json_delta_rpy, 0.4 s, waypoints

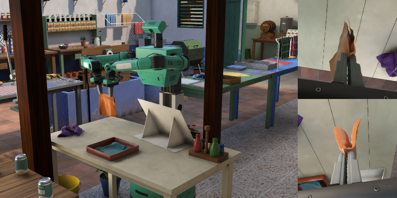R 543 -160 257, 0 24 -97, -100 4 1, 3. L 549 -46 257, -1 -6 -100, 100 -4 -1, 3. Base. Camera 2426 1928 887, -74 -63 -24, -65 76 -1

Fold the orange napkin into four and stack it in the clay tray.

{"right": {"position": {"x": 2.4, "y": 3.4, "z": -0.8}, "rotation": {"roll": -0.2, "pitch": 0.1, "yaw": 0.0}, "grip": 0.05}, "left": {"position": {"x": 2.6, "y": 3.6, "z": -1.4}, "rotation": {"roll": -0.1, "pitch": 0.1, "yaw": 0.0}, "grip": 0.05}, "base": {"forward": 42.8, "left": 74.3, "turn_left": 0.2}}
